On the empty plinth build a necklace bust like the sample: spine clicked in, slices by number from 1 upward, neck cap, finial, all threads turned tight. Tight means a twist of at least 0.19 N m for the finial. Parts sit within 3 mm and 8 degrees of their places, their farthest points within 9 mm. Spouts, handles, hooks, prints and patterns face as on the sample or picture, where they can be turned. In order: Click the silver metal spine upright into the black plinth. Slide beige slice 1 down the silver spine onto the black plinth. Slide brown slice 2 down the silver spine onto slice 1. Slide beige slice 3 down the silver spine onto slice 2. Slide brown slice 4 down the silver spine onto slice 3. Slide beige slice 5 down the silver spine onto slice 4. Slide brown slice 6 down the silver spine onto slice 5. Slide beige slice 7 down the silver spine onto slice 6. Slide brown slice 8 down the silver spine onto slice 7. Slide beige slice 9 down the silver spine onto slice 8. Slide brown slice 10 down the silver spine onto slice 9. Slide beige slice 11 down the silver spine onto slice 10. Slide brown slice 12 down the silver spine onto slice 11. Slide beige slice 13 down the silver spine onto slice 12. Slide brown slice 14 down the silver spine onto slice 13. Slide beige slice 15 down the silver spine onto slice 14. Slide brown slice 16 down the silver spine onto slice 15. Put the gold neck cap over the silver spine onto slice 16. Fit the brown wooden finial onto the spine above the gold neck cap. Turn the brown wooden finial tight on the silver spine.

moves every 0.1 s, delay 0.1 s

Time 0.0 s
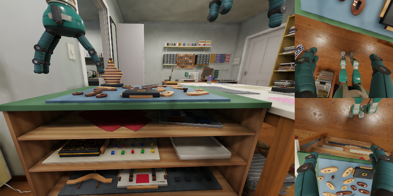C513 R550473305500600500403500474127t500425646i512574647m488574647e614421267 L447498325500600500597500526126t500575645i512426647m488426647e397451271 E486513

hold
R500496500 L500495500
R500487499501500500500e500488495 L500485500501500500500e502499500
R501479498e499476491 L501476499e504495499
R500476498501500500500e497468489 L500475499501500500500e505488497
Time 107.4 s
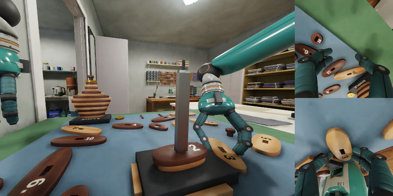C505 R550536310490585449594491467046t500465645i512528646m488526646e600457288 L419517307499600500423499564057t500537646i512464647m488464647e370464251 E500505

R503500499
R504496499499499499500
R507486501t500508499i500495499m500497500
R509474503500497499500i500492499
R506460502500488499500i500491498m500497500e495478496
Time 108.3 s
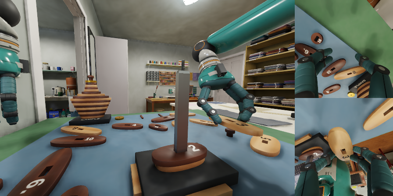C505 R552514310507585448600490498040t500469645i512529647m488522645e596447287 L419517307499600500423499564057t500537646i512464647m488464647e369464251 E500505

R480443492499455499500e464461495
R480444492500455499500e461449485
R479447491500455500500e465452480
R474453488500455500500e472463481
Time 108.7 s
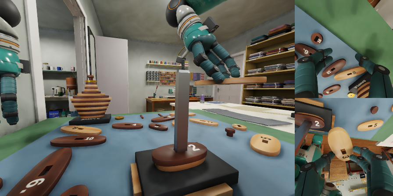C505 R544490307538585464579490560040t500469645i512529647m488521645e581430284 L419517307499600500423500564057t500537646i512464647m488464647e370464252 E500505

R469466485499455500500e475476487
R461481483499456500500
R455494480500458500500
R461509482500467500500
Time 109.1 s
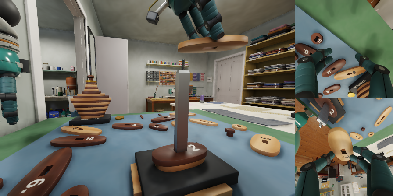C505 R531474302553585495525490596040t500469645i512529647m488521645e569418278 L419516307499600500423499564057t500537646i512464647m488464647e369464251 E500505

R472516487499477501500
R486514494499489501500
R496507499
R500502500500500500500
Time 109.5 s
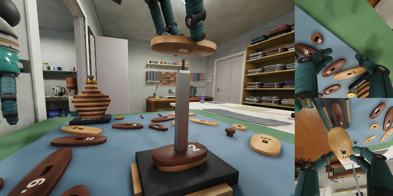C505 R519479296551585515489490599040t500469645i512529647m488521645e562418279 L419517307499600500423499564057t500537646i512464647m488464647e370464251 E500505

hold
R500500500
hold
R500501501
R500505501500502501500
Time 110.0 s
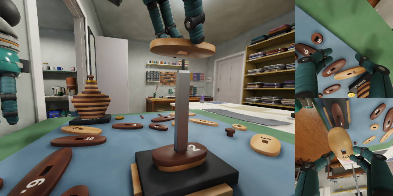C505 R518479296551585515488490599040t500469645i512529647m488521645e561418279 L419516307499600500423499564057t500537646i512464647m488464647e370464251 E500505

R500509501501503501500
R501514501501502501500
R500518500
R500520500
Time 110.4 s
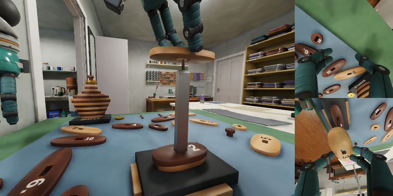C505 R519483297551585514491489599040t500469645i512529647m488521645e562419280 L419516307499600500423499564057t500537646i512464647m488464647e370464251 E500505

R500521500e497505504
R500528499
R500537499
R500548499
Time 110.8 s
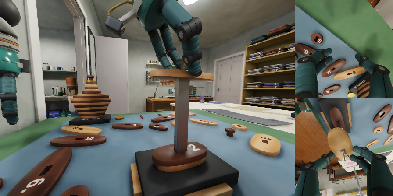C505 R519493297551585514491489599040t500469645i512529647m488521645e560422283 L419516307499600500423499564057t500537646i512464647m488464647e370464251 E500505

R500552500
R500551499
R500546499e490522512
R500535499e491516508
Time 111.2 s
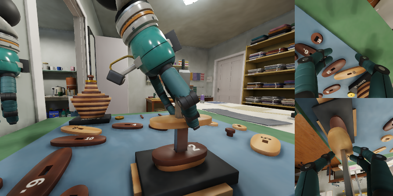C505 R519514297551585514491489599040t500469645i512529647m488521645e556433289 L419516307499600500423499564057t500537646i512464647m488464647e370464251 E500505

R500523499t500504499i500494499
R500511499t500501500i500498500
R500504499t500499500i500501500m500501500
Rt500497500i500501500m500502500
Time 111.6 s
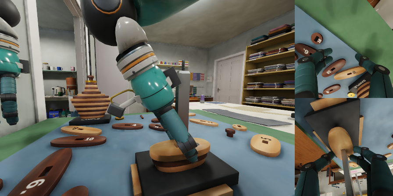C505 R519525297551585515491488599040t500469645i512530647m488521645e553439292 L419517307499600500423499564057t500537646i512464647m488464647e370464251 E500505

Rt500496500i500502500m500504500
Rt500495500i500503500m500505500
Rt500495500i500507500m500512501
Ri500505500m500512501
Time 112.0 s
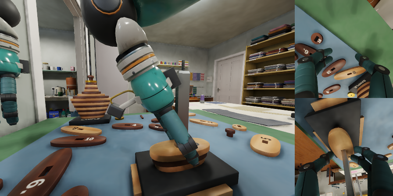C505 R519526297551585514491488599047t500465645i512533647m488525645e553439292 L419517307499600500423499564057t500537646i512464647m488464647e370464251 E500505

Ri500502500
hold
hold
hold
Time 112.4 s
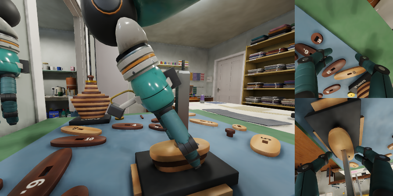C505 R519525297551585514491488599058t500462645i512537647m488536646e553439292 L419517307499600500423499564057t500537646i512464647m488464647e370464251 E500505

R489493497m500501500 L513501510502505497500t500502500i500498500m500498500
R478485495 L527503521504510494500
R469480499 L540505532506515492500
R467478507 L549506539507518489500
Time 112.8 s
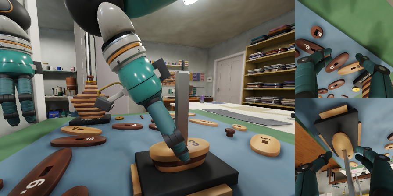C505 R513521296551585514491488599058t500462645i512537647m488537646e550438291 L426518313505600504430501571059t500539646i512462647m488462647e371467256 E500505

R471481528 L556506543506520487500
R480486549e486507501 L557505545506521486500
R495491560e494509504 L557506546505521486500
R510492560e504508506 L557506546504521486500
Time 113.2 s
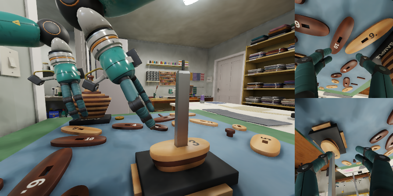C505 R502513310551585514492489599058t500462645i512537647m488537646e542438290 L450520332526596507455505589060t500539646i512462647m488462647e382477273 E500505

R532494549e523503506 L556507544503520486500e547517535
R550495537 L553509542502519486500
R560497527 L542514534502515489500
R563501522 L529523523501510493500
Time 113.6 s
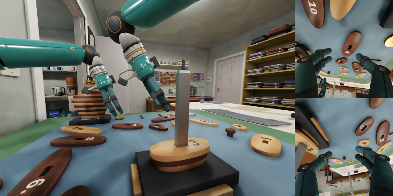C505 R517511329550585514492489599058t500462645i512537647m488537646e550440292 L474523350546589499484509598060t500539646i512462647m488462647e403484288 E500505

R562499521e549495497 L513516512501505496500
R561499521e545495493 L503507504
R561498521 L499502500
R559499520
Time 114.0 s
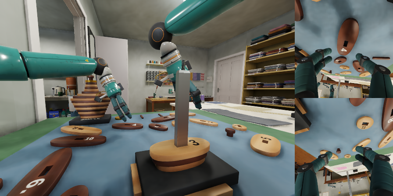C505 R544511338550585514492489599058t500462645i512537647m488537646e571439291 L479529354550587497491509599060t500539646i512462647m488462647e413489293 E500505

R551500517
R540499514
R527499510e514499493
R518499506
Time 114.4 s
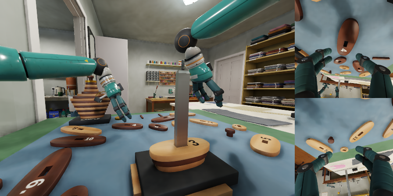C505 R564511345550586513492489599058t500462645i512537647m488537646e586440288 L479529354550587497491509599060t500539646i512462647m488462647e412489292 E500505

R513499504 L500500500
R511500504
R510500504
R510500504
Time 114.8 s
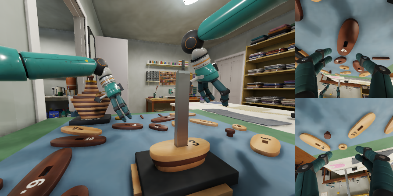C505 R570510347550585513492489599058t500462645i512537647m488537646e589440287 L479529354550587497491509599060t500539646i512462647m488462647e412489292 E500505

R506500502
hold
hold
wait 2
L500508500
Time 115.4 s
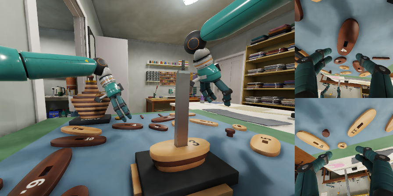C505 R572510348550585514492489599058t500462645i512537647m488537646e590440287 L479529354550587497491509599060t500539646i512462647m488462647e412489292 E500505

L500515501501500500500
R500500500 L500517501
L500514501501499500500
L500513500
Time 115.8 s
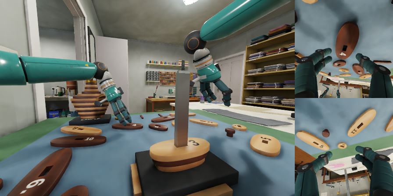C505 R572510348550585514492489599058t500462645i512537647m488537646e590440287 L479534355550587498491508599060t500539646i512462647m488462647e412491292 E500505

L500511500
L500507500
hold
hold
